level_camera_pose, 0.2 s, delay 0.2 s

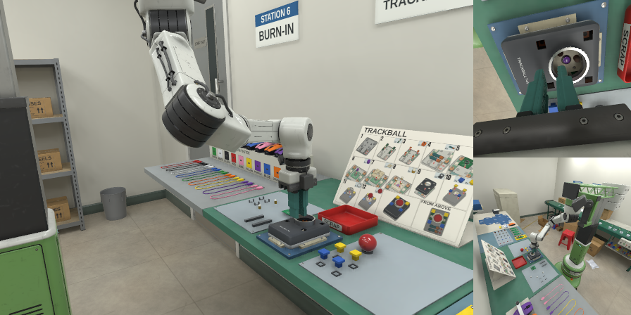R 152 360 886, 0 100 0, 87 0 50, 18. Base. Camera 440, -1 22 98, 100 5 0
R538590471500600500587500550018 B500500500

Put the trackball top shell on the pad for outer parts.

R538596472500600500587500550000
